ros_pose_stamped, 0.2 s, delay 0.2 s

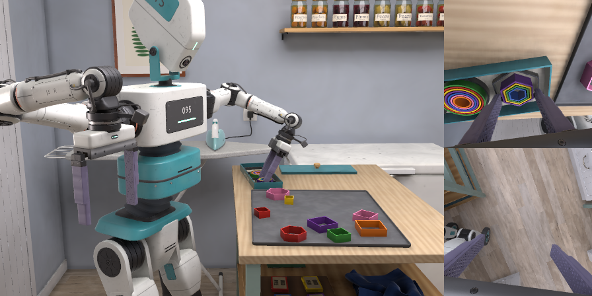R 308 -522 1096, 0 0 -100, 0 -100 0, 128. L 185 502 897, -36 -28 -89, 62 -78 0, 64. Base. Camera 975 -1213 1418, -49 85 -21, 87 50 -1
right_pose: {position: {x: 0.3076, y: -0.5225, z: 1.0961}, orientation: {x: 1.000, y: 0.000, z: 0.000, w: 0.000}}
right_gripper: {position: 0.1280}
left_pose: {position: {x: 0.1853, y: 0.5019, z: 0.8966}, orientation: {x: 0.919, y: 0.319, z: -0.220, w: 0.077}}
left_gripper: {position: 0.0643}
base: {forward: 0.0000, left: 0.0000, turn_left: 0.000}

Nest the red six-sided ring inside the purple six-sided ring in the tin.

left_pose: {position: {x: 0.2047, y: 0.4735, z: 0.9437}, orientation: {x: 0.916, y: 0.327, z: -0.219, w: 0.080}}
base: {forward: -0.0002, left: 0.0000, turn_left: 0.000}
